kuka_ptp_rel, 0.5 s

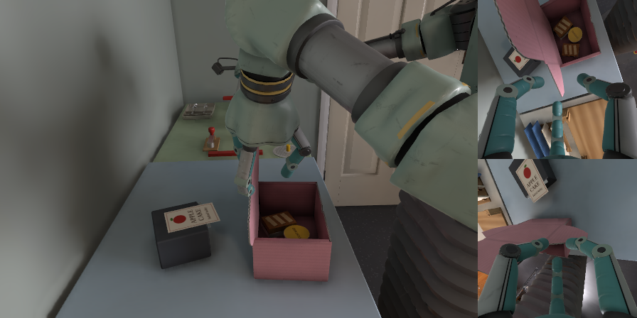R joints 66 33 -40 94 133 -137 -127, 541 -171 258, 4 36 -93, -64 -70 -30, 33, tips 0 -25 147, 21 12 146, -21 12 146. L joints 78 35 -61 95 -127 114 -155, 542 127 272, 6 -35 -93, -99 -10 -3, 57, tips 0 44 147, 28 -16 147, -28 -16 147. Torso joints 416. Base. Camera 552 559 509, 4 -90 -44, -100 -2 -5

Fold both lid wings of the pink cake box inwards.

R: GRIP(33.2)
L: PTP_REL {A1 0.51, A2 -1.46, A3 -1.25, A4 -3.80, A5 1.27, A6 -0.31, A7 -3.18}
L: GRIP(21.5)
L: SET_thumb({thumb_x 0.0, thumb_y -16.8, thumb_z -3.9})
L: SET_index({index_x -15.6, index_y 9.6, index_z -7.0})
L: SET_middle({middle_x 15.6, middle_y 9.6, middle_z -7.0})
